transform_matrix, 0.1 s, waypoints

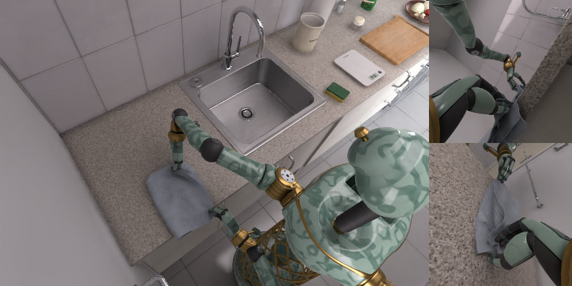R 256 -521 930, 23 -13 -97, 50 87 0, 25, tips 13 21 104, 18 58 105, 4 58 105. L 247 -285 925, 26 -80 -53, 6 57 -82, 0, tips 12 -34 106, 17 -43 106, 4 -42 106. Camera 453 -81 1867, -35 -39 -85, -80 60 5
right matrix: -0.838 0.497 0.225 0.256 0.480 0.868 -0.131 -0.521 -0.260 -0.002 -0.965 0.930; gripper: 0.025; thumb: 0.013 0.021 0.104; index: 0.018 0.058 0.105; middle: 0.004 0.058 0.105
left matrix: -0.962 0.064 0.265 0.247 -0.183 0.567 -0.803 -0.285 -0.202 -0.821 -0.534 0.925; gripper: 0.000; thumb: 0.012 -0.034 0.106; index: 0.017 -0.043 0.106; middle: 0.004 -0.042 0.106

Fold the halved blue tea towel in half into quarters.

right matrix: -0.833 0.507 0.223 0.255 0.489 0.862 -0.133 -0.521 -0.260 -0.002 -0.966 0.932; middle: 0.004 0.059 0.105
left matrix: -0.963 0.058 0.265 0.248 -0.186 0.570 -0.800 -0.286 -0.198 -0.820 -0.538 0.925; thumb: 0.014 -0.049 0.100; index: 0.017 -0.034 0.102; middle: 0.004 -0.036 0.103
